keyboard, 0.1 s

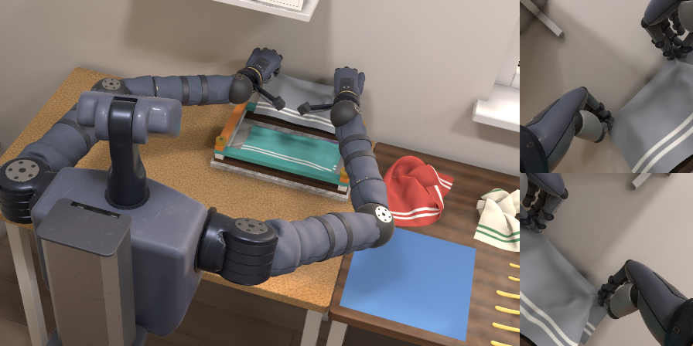R 314 1203 1608, 19 73 65, -1 -66 75, 0, tips 15 33 122, 21 45 124, 5 43 124, -13 47 122, -28 49 110. L 133 1203 1658, 19 74 65, -44 66 -61, 0, tips 14 -40 122, 21 -46 124, 2 -46 125, -13 -47 122, -28 -49 110. Base. Camera 2144, 5 69 72, 100 -8 0

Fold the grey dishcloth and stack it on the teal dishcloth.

R> r6 L> r6 s1
